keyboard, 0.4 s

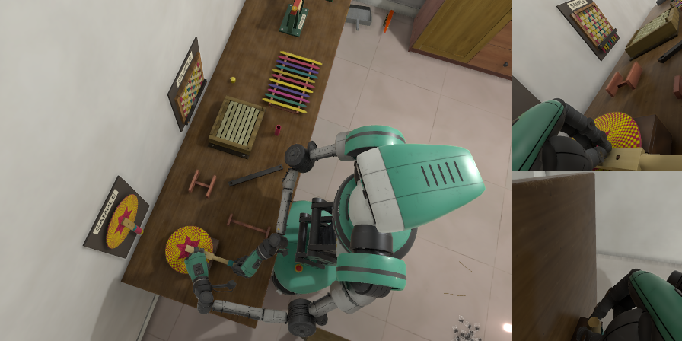R -13 1363 98, -78 62 14, -20 -4 -98, 0, tips 23 34 123, 17 54 123, 7 45 63, -10 43 56, -22 42 51. L -146 1344 140, -13 90 41, 27 43 -86, 0, tips 17 -51 122, 25 -54 126, 6 -48 123, -10 -43 56, -22 -42 51. Base. Camera 1413, 5 94 34, 100 -5 0

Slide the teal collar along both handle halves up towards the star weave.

R> a1 x1 thumb -1 -2 1 index 0 2 2
